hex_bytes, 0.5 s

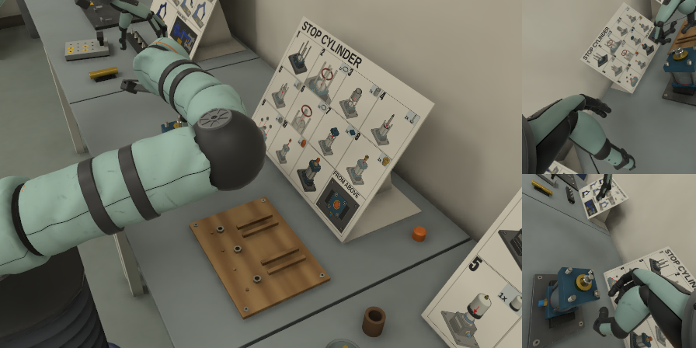R -129 536 798, 0 100 0, 40 0 91, 12, tips 14 22 91, 14 57 91, 5 36 62. L -269 474 1038, 0 100 -1, -99 0 -14, 74, tips 12 4 105, 20 -82 105, 6 -83 105. Camera 687, 0 64 77, 100 0 0

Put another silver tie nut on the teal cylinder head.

44A49BA1780A7F8A76D9B8008008008008008008008008007FF8037FF8008007FF144800800800800800800800800800
